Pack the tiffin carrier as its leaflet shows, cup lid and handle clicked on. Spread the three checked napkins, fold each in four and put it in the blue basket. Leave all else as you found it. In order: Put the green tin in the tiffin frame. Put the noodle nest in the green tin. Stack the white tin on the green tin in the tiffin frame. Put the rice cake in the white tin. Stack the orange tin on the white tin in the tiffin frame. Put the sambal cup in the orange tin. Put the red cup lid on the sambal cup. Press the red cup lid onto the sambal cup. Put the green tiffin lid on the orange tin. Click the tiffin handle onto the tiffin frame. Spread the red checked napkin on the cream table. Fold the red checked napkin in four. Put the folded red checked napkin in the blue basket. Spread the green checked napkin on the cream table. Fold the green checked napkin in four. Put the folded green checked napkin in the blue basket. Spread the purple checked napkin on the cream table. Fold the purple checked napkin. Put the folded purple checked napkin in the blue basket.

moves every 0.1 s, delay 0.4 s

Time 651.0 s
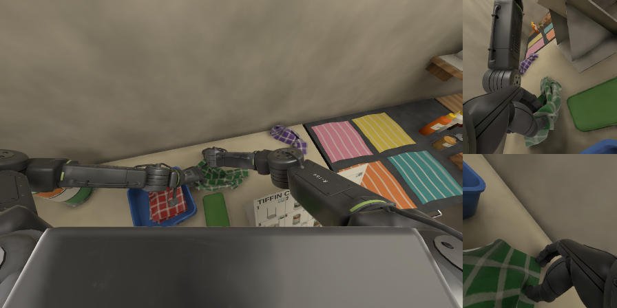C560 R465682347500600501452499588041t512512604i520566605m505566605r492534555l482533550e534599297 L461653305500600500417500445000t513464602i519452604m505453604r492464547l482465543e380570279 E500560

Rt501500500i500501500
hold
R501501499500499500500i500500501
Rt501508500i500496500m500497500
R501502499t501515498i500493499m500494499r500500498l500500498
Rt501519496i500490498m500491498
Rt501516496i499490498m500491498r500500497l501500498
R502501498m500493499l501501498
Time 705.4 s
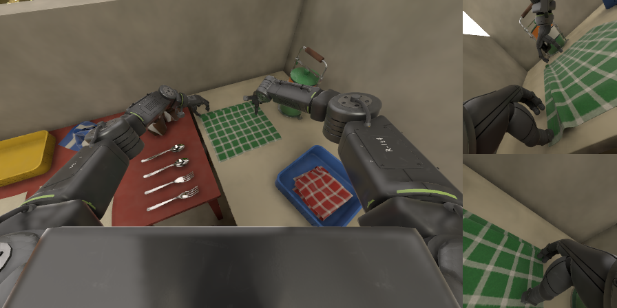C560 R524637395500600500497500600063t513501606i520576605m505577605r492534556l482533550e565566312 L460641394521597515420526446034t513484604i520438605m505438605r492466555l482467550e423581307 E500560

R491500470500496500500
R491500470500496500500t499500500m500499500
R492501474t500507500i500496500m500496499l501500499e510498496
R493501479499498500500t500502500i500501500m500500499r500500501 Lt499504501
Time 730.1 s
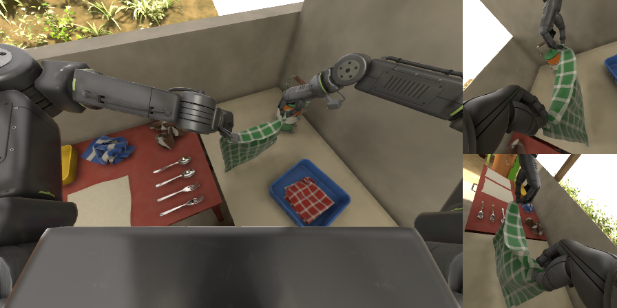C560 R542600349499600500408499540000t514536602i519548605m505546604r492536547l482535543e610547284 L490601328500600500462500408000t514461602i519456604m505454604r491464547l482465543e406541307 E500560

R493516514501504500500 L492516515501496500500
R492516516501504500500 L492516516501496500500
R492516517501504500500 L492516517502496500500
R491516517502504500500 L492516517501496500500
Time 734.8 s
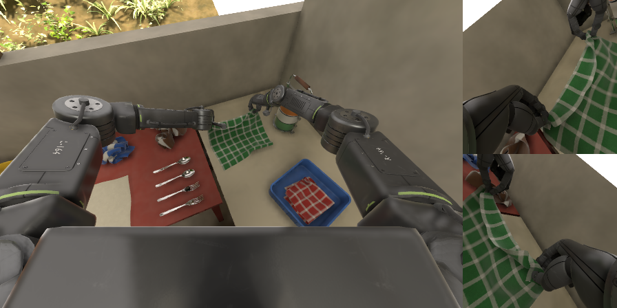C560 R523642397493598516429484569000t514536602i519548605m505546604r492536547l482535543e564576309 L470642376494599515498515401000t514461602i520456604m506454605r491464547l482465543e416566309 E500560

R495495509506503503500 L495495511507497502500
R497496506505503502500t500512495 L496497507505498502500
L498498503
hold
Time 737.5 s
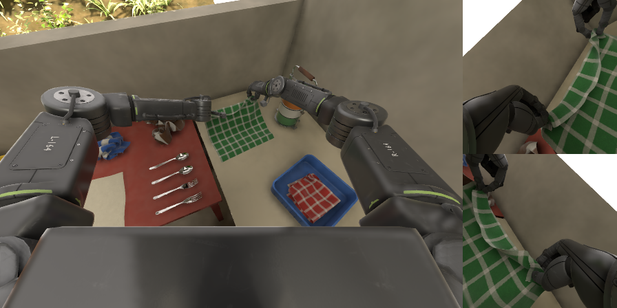C560 R520627404489595528435471570000t514536602i519548605m505546604r492536547l482535543e567570310 L468627383489595528502528404000t515461602i520456604m506454605r491464547l482465543e414561310 E500560

hold
hold
R502503494498498500500 L503504493499498499500
R504506491497496499500 L506508488497496498500
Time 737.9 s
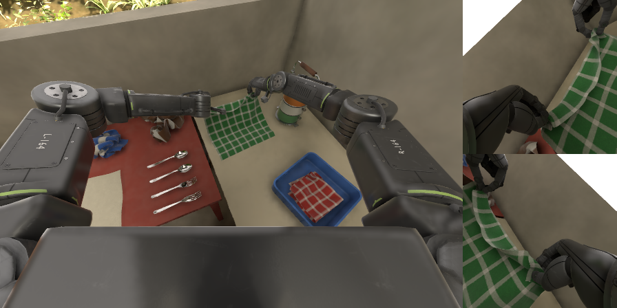C560 R520624404488595528435471570000t514536602i519548605m505546604r492536547l482535543e568567311 L467624383489595527502528404000t515461602i520456604m506454605r491464547l482465543e414559310 E500560

R505509488496494498500 L508510483496495498500
R506511488495494498500 L509511482496495498500
R506511488495494498500 L509511482495495498500
R506511488495494498500 L508511482495495498500
R506508488496494497500 L508509483495499498500
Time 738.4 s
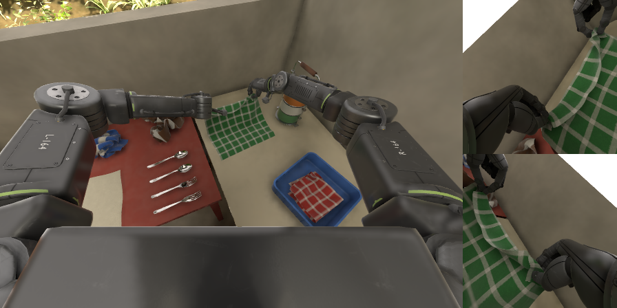C560 R521626402488596525432474569000t514536602i519548605m505546604r492536547l482535543e569568310 L469626380489596525506525403000t515461602i520456604m506454605r491464547l482465543e415560310 E500560

R506506487496493497500 L508507483495503499500
R506503487496493497500 L508505483496506499500e499498500
R506503487496493497500 L508503483496507499500
R506503487497493497500 L508503482495507499500
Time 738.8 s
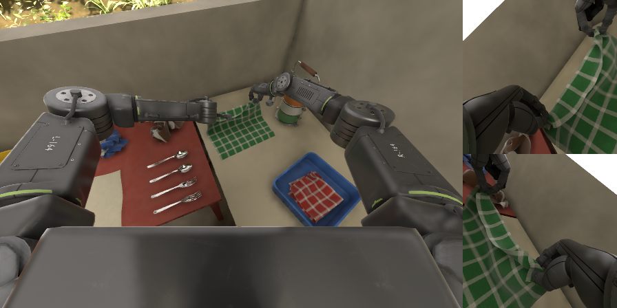C560 R523630399489598519427479565000t514536602i519548605m505546604r492536547l482535543e569571309 L472630375491598519511520403000t515461602i520456604m506454605r491464547l482465543e416562310 E500560

R507503487497493497500 L508503483495507499500
R506503487497493497500 L508503483495507499500
R506503487496492497500 L508504483496508499500
R506504487497492497500 L508505483496508498500
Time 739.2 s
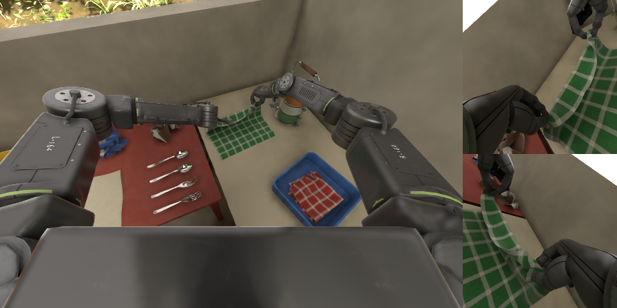C560 R525632395491599514421485560000t514536602i519548605m505546604r492536547l482535543e570571309 L475632369493599515504515401000t515461602i520456604m506454605r491464547l482465543e415562310 E500560

R506505487497492497500 L507506484496508498500
R506507486497493498500 L507507484497507499500
R506508486497493498500 L508508485497507499500
R506508486497493498500 L507508485497507499500
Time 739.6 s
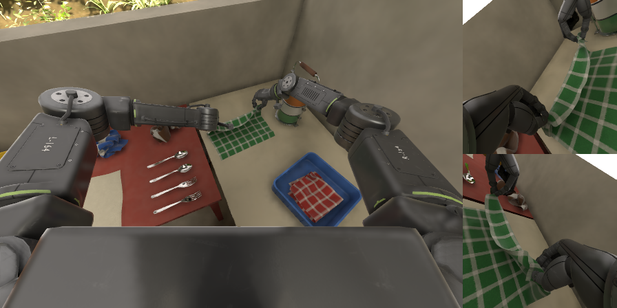C560 R527633391494599509416490553000t514536602i519548605m505546604r492536547l482535543e572571308 L477634364495599510496510401000t515461602i520456604m506454605r491464547l482465543e413562310 E500560

R506507487498492498500 L507508485497508499500
R505507487498492498500 L507508485497508499500
R505508487498493498500 L507508485497507499500e501502500
R505510487498494498500 L507511486497506499500e502504500
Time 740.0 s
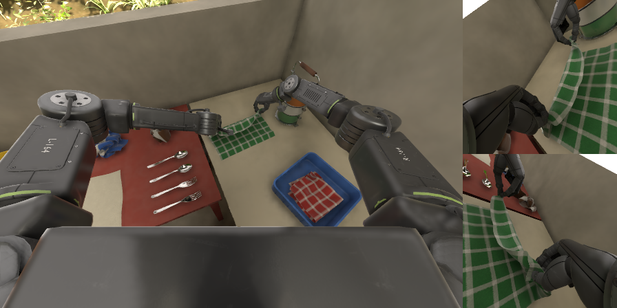C560 R530636387496600506411493546000t514536602i519548605m505546604r492536547l482535543e573572308 L480636359497600507487506401000t515461602i520456604m506454605r491464547l482465543e412563309 E500560

R506513487498494499500 L506513486498506499500e503506500
R506515488498495499500 L506515487498506499500e503507500
R506515488498495499500 L506516487498505499500
R506515488498495499500 L506517487498505499500
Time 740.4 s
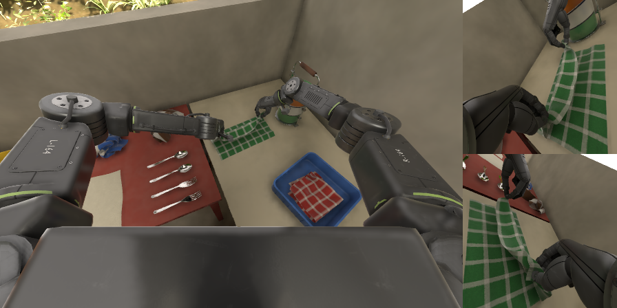C560 R532639383498600503408496538000t514536602i519548605m505546604r492536547l482535543e574573307 L483639354498600503479503402000t515461602i520456604m506454605r491464547l482465543e412564309 E500560

R505515488498495499500 L506515488499505499500
R504510491 L504510491
hold
R500501497
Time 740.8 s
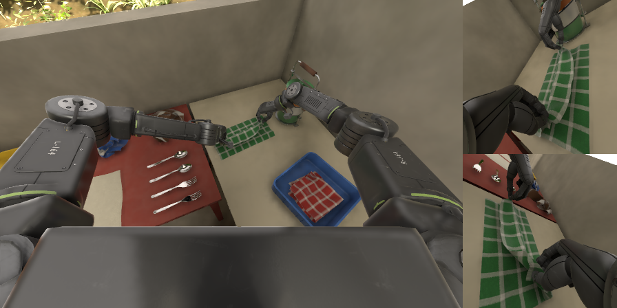C560 R534644380498600501406498533000t514536602i519548605m505546604r492536547l482535543e573576306 L485645350500600501473501404000t515461602i520456604m506454605r491464547l482465543e413566308 E500560

Re496497502 L500500499
hold
hold
hold
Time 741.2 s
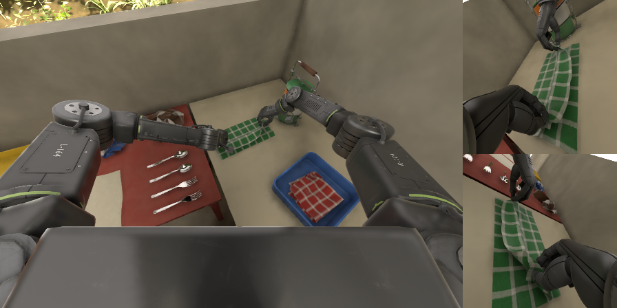C560 R535647378499600500405499530000t514536602i519548605m505546604r492536547l482535543e573577306 L486647348500600501470501405000t514461602i520456604m506454605r491464547l482465543e413568308 E500560

hold
hold
R500499495 L500499495
R500499492 L501499492
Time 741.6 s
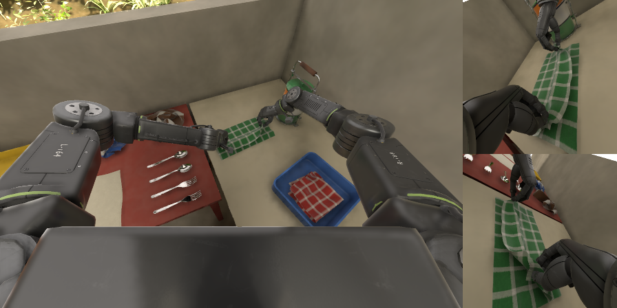C560 R535647378499600500405499530000t514536602i519548605m505546604r492536547l482535543e573576306 L486647348500600501470501405000t514461602i520456604m506454605r491464547l482465543e413568308 E500560

R501499490501500500500 L501500489499500500500
R501499490 L502500489
R501502492 L501503492
R500505495 L501506495
R499507497 L500508497
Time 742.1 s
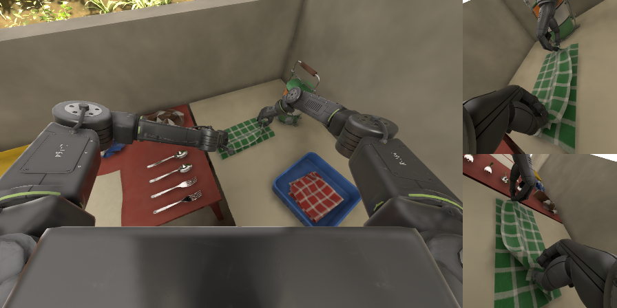C560 R535647376499600500405499530000t514536602i519548605m505546604r492536547l482535543e576576305 L486647346500600501470501405000t514461602i520456604m506454605r491464547l482465543e413569308 E500560

R499508498 L500508498
R500509498 L499508498
R500509498 L499509498e503503500
R500508498 L500509498
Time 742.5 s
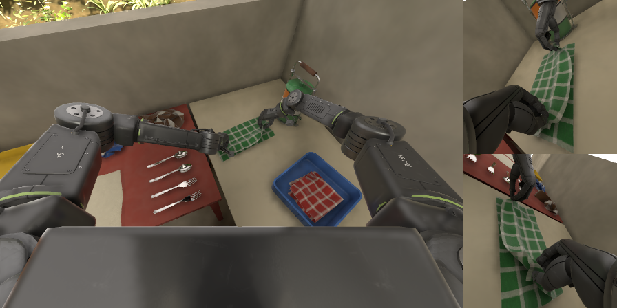C560 R535649375499600500405499530000t514536602i519548605m505546604r492536547l482535543e577577304 L486649344500600500470500405000t514461602i520456604m506454605r491464547l482465543e413570308 E500560

R500508498 L500509499
R499508498 L500509499
R500508498 L499509499
R500505498
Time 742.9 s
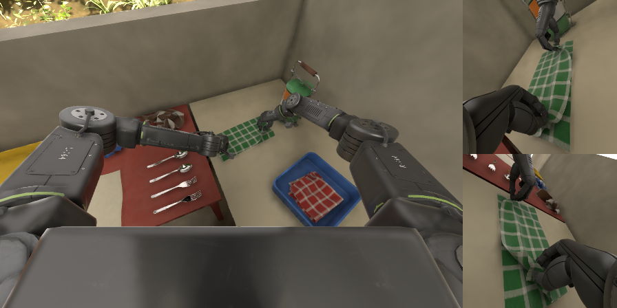C560 R535652375499600500405499530000t514536602i519548605m505546604r492536547l482535543e575579304 L486652344500600500470500405000t514461602i520456604m506454605r491464547l482465543e414572307 E500560

Li498506498
R499500499
L500500499
Lm499508496
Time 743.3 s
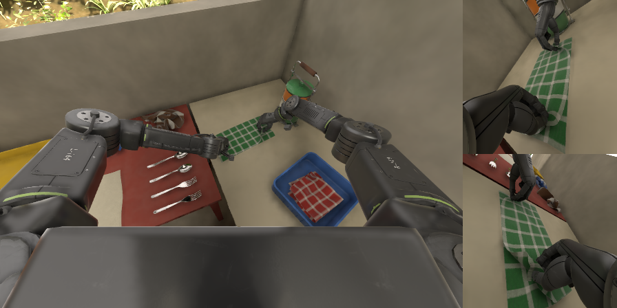C560 R535655375499600500405499530000t514536602i519548605m505546604r492536547l482535543e573581304 L486655344500600500470500405000t515461602i520456604m506454605r491464547l482465543e415574307 E500560

hold
R500499498
hold
R500500498 L499501499
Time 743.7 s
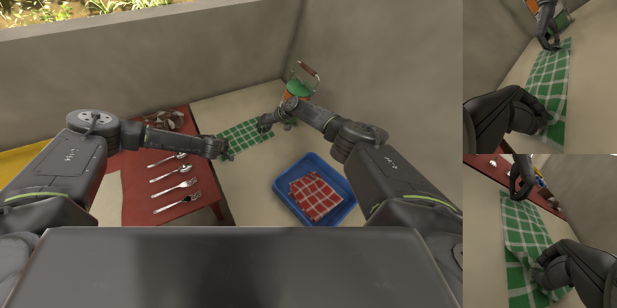C560 R535656375499600500405499530000t514536602i519548605m505546604r492536547l482535543e573581304 L487656344500600500470500405000t514461602i520456605m506454605r491464547l482465543e415574307 E500560

R500501498
R499502499
hold
R500501499 L500500499
R500501498
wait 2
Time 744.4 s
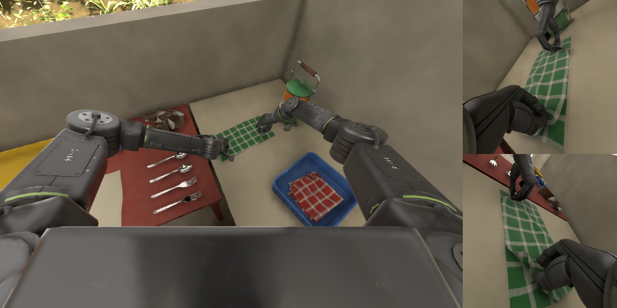C560 R535656375499600500405499530000t514536602i519548605m505546604r492536547l482535543e572582304 L486656344500600500470500405000t514461602i520456605m506454605r491464547l482465543e415574307 E500560

R500500498
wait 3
R501500498t500509496i499494498m499495498r500500501l500500501 L499498498
R502500498t500501499i500498499m500500499r500498502l501499503 L499496497
R504500497t499490502i500505501m500507501r500499505l501498506 L499495497
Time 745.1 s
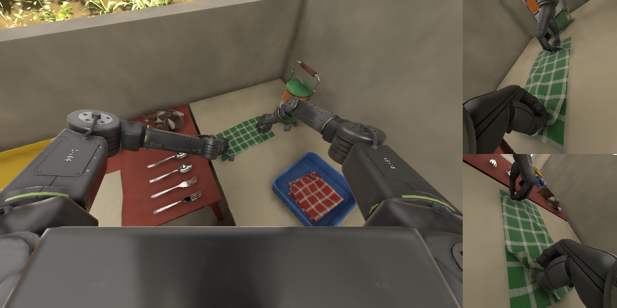C560 R535656375499600500405499530000t514536602i519548605m505546604r492536547l482535543e572582304 L487656344500600500470500405000t514461602i520456605m506454605r491464547l482465543e415574307 E500560

R504500497t499491502i501504501m500506501r500499504l500499504 L499494496
R504500497t499485502i500510501m500511502 L499494496
R504501497t499493501i501506500m500503500r500500502l500500501 L499493496
R504501497t500488501i500511500m500507500l501499502 L499493497
R504501497t500492501i500506500m500503500r500500502 L499494497
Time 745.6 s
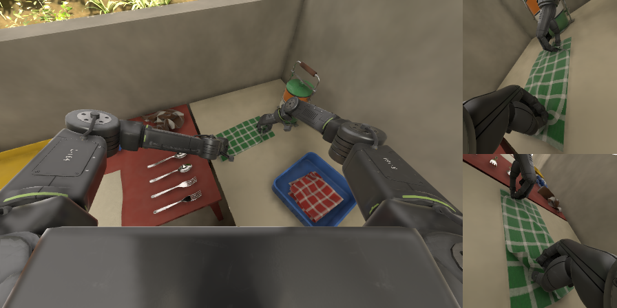C560 R536656375499600500405499530005t513532603i519550605m505549604r492534551l482533547e573582304 L486655343500600500470500405000t514461602i519456605m506454605r491464547l482465543e414573307 E500560

R504501497t500485501i500511500m500508501r500500502
R505501497t500489500i500503500m500503500 L500498498
R505501497t500484500i500504500m500507500l500501501
R505502497t500488500i500499500m500504500r500500501 L500499499
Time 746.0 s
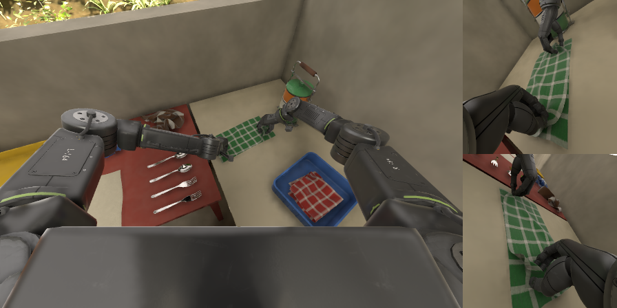C560 R537656374499600500405499530021t513524604i520559605m505557605r492534553l482532549e574582304 L486653342500600500470500405000t514461602i520456605m506454605r491464547l482465543e413573307 E500560

R504501497t500486499i500503500m500508500
R504501496m500507500
R504501496t500489499i500504500m500509500
R504501497t500493500i500504500m500507500
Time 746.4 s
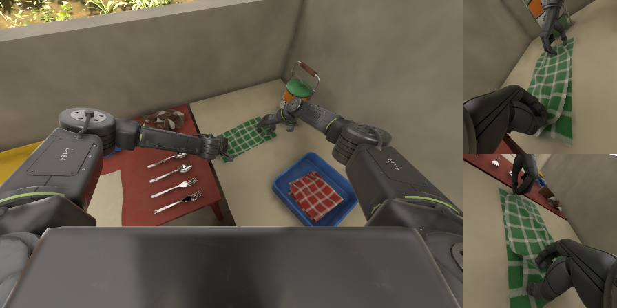C560 R538656374499600500405499530038t513513604i520565605m505563605r492534555l482533550e575582303 L486652342500600500470500405000t514461602i520456605m506454605r491464547l482465543e413572307 E500560

R503501497t500504501i500497500m500498500
Rt501515501i500492500m500492500r500500498l500500498
Rt501522499i499489499m500488498
Rt501521499i499491499r500500497
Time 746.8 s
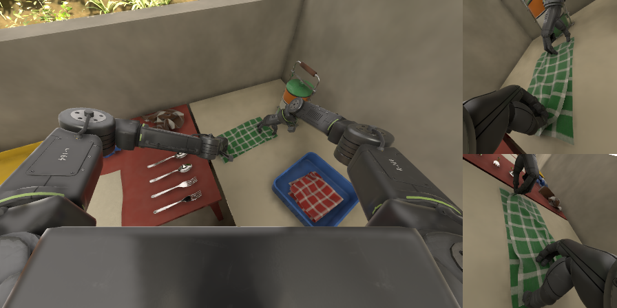C560 R540656373499600500405499530056t512501603i520570605m505571605r492534555l482533550e576582303 L486652342500600500470500405000t514461602i520456605m506454605r491464547l482465543e413572307 E500560

Rt501514499i500493499m500494499l501500498
Rt500505500i500495500m500496501r500500498
Rt500500501m500497501r500500498l501500498
Rt500499500m500497501r500500498l500500498
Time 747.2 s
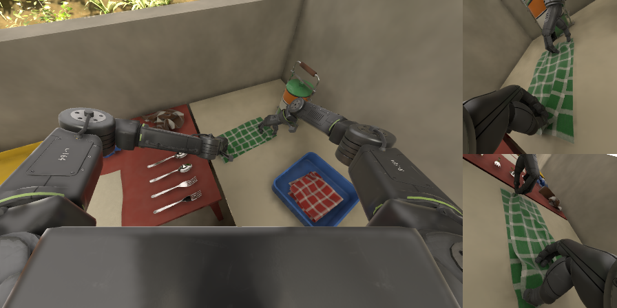C560 R540656373499600500405499530034t513514604i519561605m505562604r492534554l482533549e576581303 L486652342500600500470500405000t514461602i520456605m506454605r491464547l482465543e413572307 E500560

Rt500499500i500498500
Rr500501499l500501499
Rm500499500r500501500l500501500
Rt500498501r500500501l500500501
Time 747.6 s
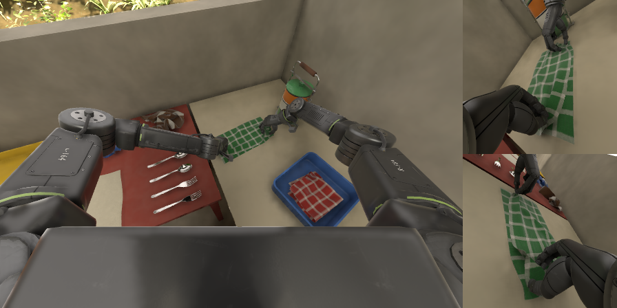C560 R540656373499600500405499530021t513522604i519555604m505557604r492534551l483533546e576581303 L486652342500600500470500405000t514461602i520456605m506454605r491464547l482465543e413572307 E500560

Rr500500502
Rr500500502l500499502
Ri501500501r500500502
hold
Rm500499501r500500501l500500501
hold
Rt500499500i500499500r500500501
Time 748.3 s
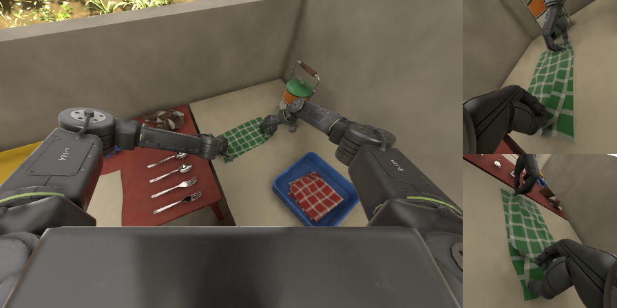C560 R540656373499600500405499530020t513521604i520554605m505555604r492534553l482533548e576581303 L486652342500600500470500405000t514461602i520456605m506454605r491464547l482465543e413572307 E500560

Rm500499500
hold
hold
hold
hold
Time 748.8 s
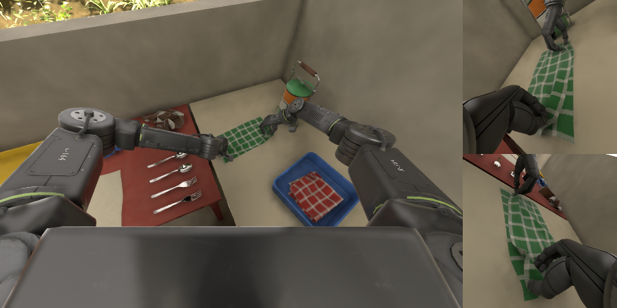C560 R540656373499600500405499530020t513521604i520553605m505554605r492534554l482533549e576581303 L486652342500600500470500405000t514461602i520456605m506454605r491464547l482465543e413572307 E500560

hold
Rl501500501
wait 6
L501499498
L502498497
L503498495
L504497493
L505497492
L505497492
L505497493
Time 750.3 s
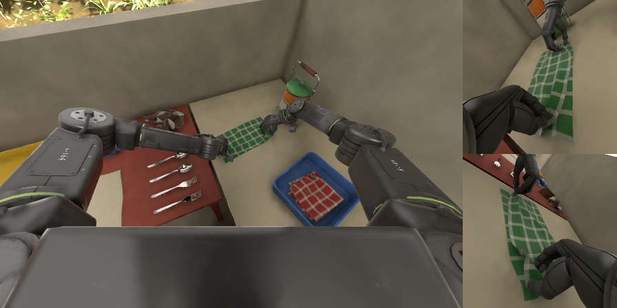C560 R540656373499600500405499530020t513521604i520553605m505554605r492534554l483533549e576582303 L486652341500600500470500405000t514461602i520456605m506454605r491464547l482465543e413572307 E500560

L504498494
hold
L501499498
hold
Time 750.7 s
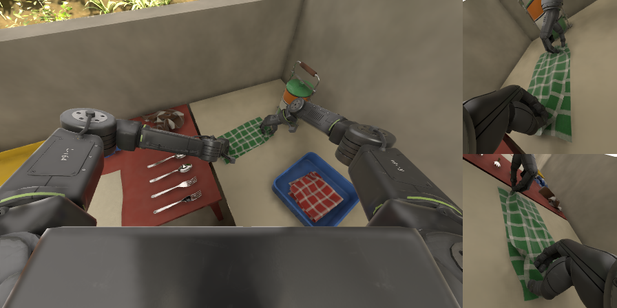C560 R540656373499600500405499530019t513521604i520553605m505554605r492534554l483533549e576582303 L488651339500600500470500405000t514461602i520456605m506454605r491464547l482465543e413573307 E500560

hold
hold
hold
hold
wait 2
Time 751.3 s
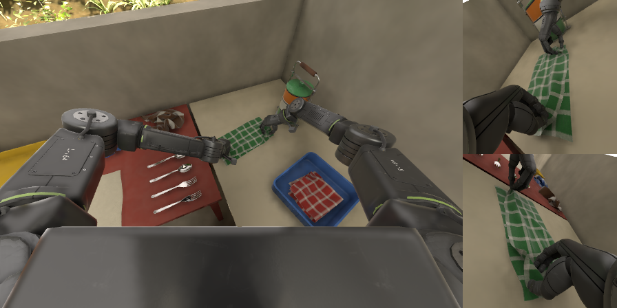C560 R540656373499600500405499530019t513521604i520553605m505554605r492534554l483533549e576582303 L488651338500600500470500405000t514461602i520456605m506454605r491464547l482465543e414573307 E500560

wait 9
L500497500
L500495501
L499491503
L499489504
L499487505e499489503
L499487504e500489503
L499487505e500489503
L499487505
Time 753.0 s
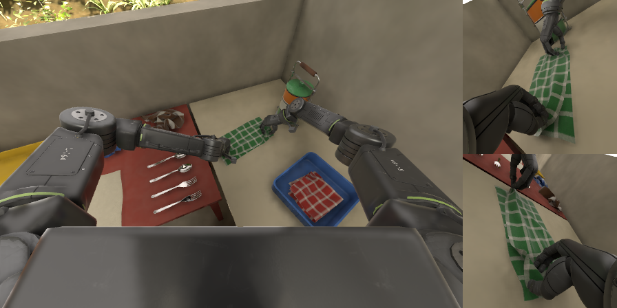C560 R540656373499600500405499530019t513521604i520553605m505554605r492534554l483533549e576582303 L488648339500600500470500405000t514461602i520456605m506454605r491464547l482465543e413571307 E500560

L500489504
L500491503
hold
hold
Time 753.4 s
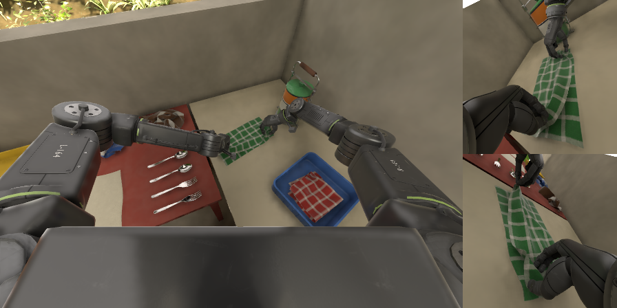C560 R540656373499600500405499530019t513521604i520553605m505554605r492534554l483533549e576582303 L488644341500600500470500405000t514461602i520456605m506454605r491464547l482465543e413568308 E500560

hold
L500499499
hold
hold
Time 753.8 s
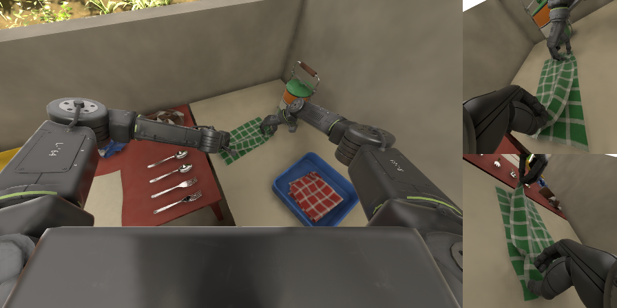C560 R540656373499600500405499530019t513521604i520553605m505554605r492534554l483533549e576582303 L488642342500600500470500405000t514461602i520456605m506454605r491464547l482465543e413567309 E500560

L501500498500499500500
L502501497500497500500
L503502494501495500500
L505503493501493500500
L505504492501493500500
L506505492500493500500
L505507493500494500500
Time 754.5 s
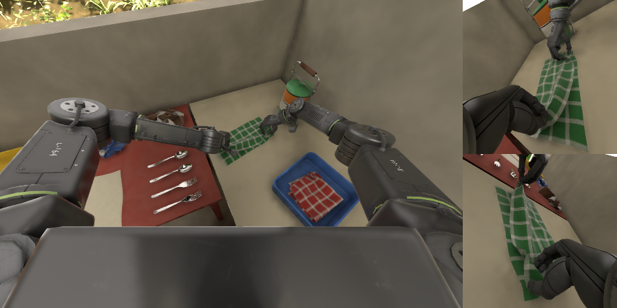C560 R540656373499600500405499530019t513521604i520553605m505554605r492534554l483533549e576582303 L489642341500600500473500404000t514461602i520456605m506454605r491464547l482465543e413568309 E500560

L505508494500496500500
L503507495500497500500
L502506496
hold
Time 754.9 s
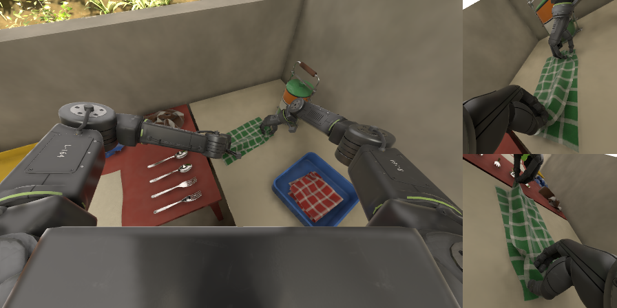C560 R540656373499600500405499530019t513521604i520553605m505554605r492534554l483533549e576582303 L490644339500600500481500402000t514461602i520456605m506455605r491464547l482465543e416571309 E500560

hold
hold
hold
hold
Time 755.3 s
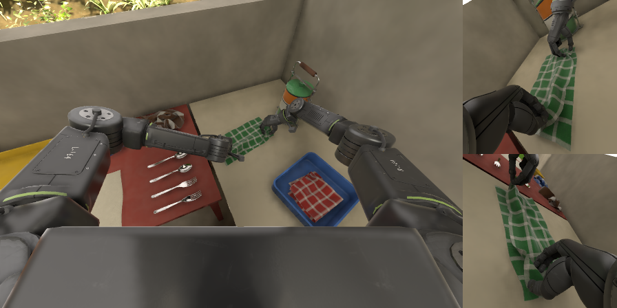C560 R540656373499600500405499530019t513521604i520553605m505554605r492534554l483533549e576582303 L491646338500600500483500401000t514461602i520456605m506455605r491464547l482465543e417573309 E500560

L500501499
L500503498
L501506498
L501508498
L501509497e504504500
L500510497e504504500
L500508498
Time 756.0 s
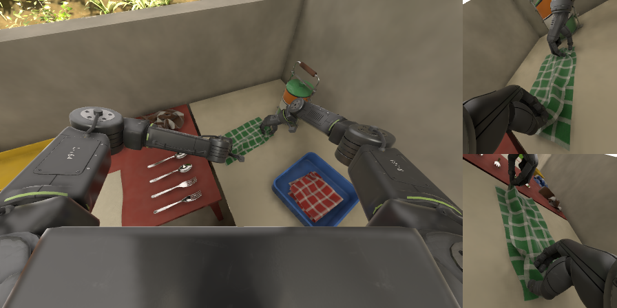C560 R540656373499600500405499530019t513521604i520553605m505554605r492534554l483533549e576582303 L491647338500600500483500401000t514461602i520456605m506455605r491464547l482465543e417574308 E500560

L500506499
L500504499
hold
hold
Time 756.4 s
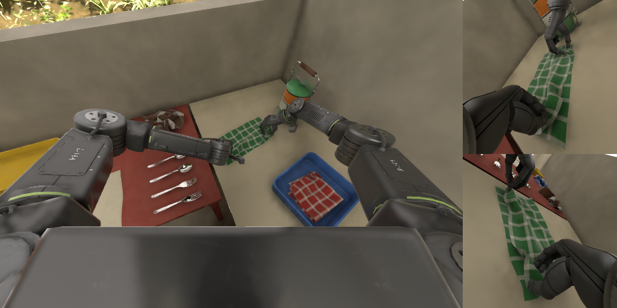C560 R540656373499600500405499530019t513521604i520553605m505554605r492534554l483533549e576582303 L492650337500600500483500401000t514461602i520456605m506455605r491464547l482465543e419575308 E500560

hold
L500499499
Lt500495498i499503498m499504498r500500501l500500501
Lt499505501i500496500m499497500r500501503l500501503
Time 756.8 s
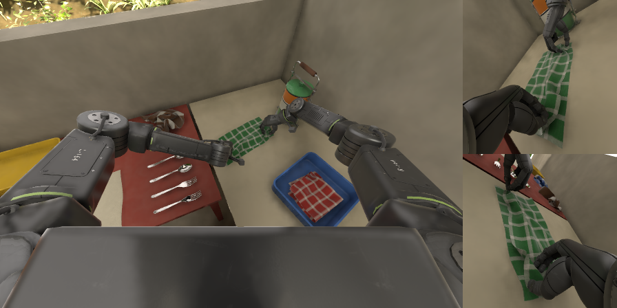C560 R540656373499600500405499530019t513521604i520553605m505554605r492534554l483533549e576582303 L492652337500600500483500401000t514461602i520456605m506455605r491464547l482465543e419576308 E500560

Lt498513502i501492500m500492500r500502507l501502506
Lt498514503i500492501m500491501r500501504l500501504
Lt499510502m500494501
Lr500500502l500500501
Lt500501500
Lt500501500i500499500m500499500l501500501
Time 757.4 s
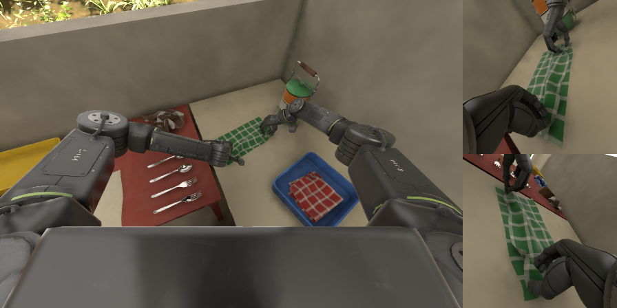C560 R540656373499600500405499530019t513521604i520553605m505554605r492534554l483533549e576582303 L492652337500600500483500401010t513471604i520449605m505448605r491466553l482467547e419576308 E500560

Lt500507500i500493500m500494500r500500502l501500501
Lm500493500l500500501
Lm500495500l500500501
hold
hold
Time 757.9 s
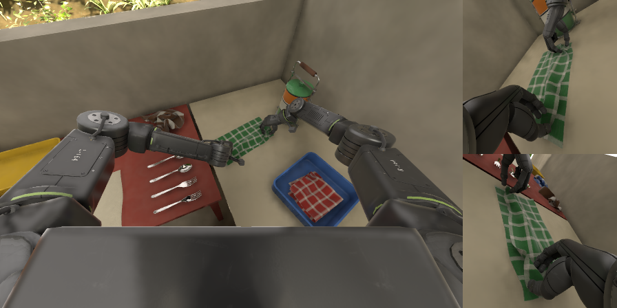C560 R540656373499600500405499530019t513521604i520553605m505554605r492534554l483533549e576582303 L492652337500600500483500401019t512476605i520445606m505444605r491466555l482467549e419576308 E500560

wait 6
L499497500
L497493501
L496487503
L494484505t500501500i500499500m500499500
L492485508500504500500t500503500i500497500m500497500
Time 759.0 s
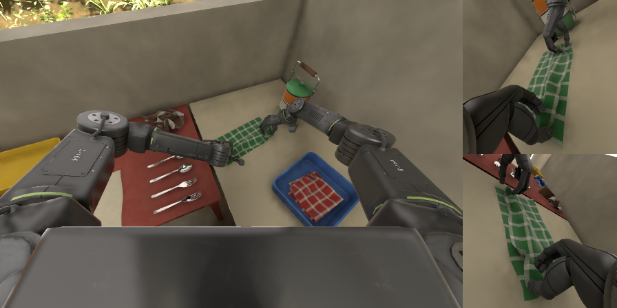C560 R540656373499600500405499530019t513521604i520553605m505554605r492534554l483533549e576582303 L492651337500600500483500401030t512482605i520439606m505440605r491466556l482467550e419575308 E500560

L489488511500509500500
L488490513500513500500
L487491514500515500500e484480499
L486491514500516500500
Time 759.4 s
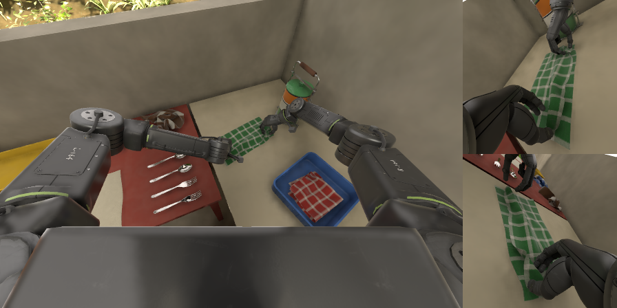C560 R540656373499600500405499530019t513521604i520553605m505554605r492534554l483533549e576582303 L490647338500600500482500402032t512483605i520438606m505439605r491466556l482467550e416573308 E500560

L487492514500515500500
L489493512500513500500
L491494509500510500500
L494496505
